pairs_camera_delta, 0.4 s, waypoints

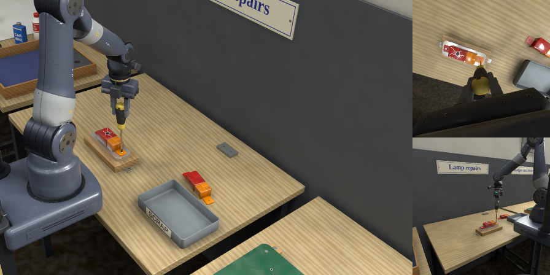R -285 -86 1674, -8 81 58, 97 21 -16, 31. Base. Camera 1136, 8 -82 -57

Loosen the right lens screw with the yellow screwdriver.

position x=+2 y=+2 z=+3 rotation rx=+2.5 ry=-32.5 rz=-23.5 grip=-10 | base forward=+0 left=+0 turn_left=+0.0
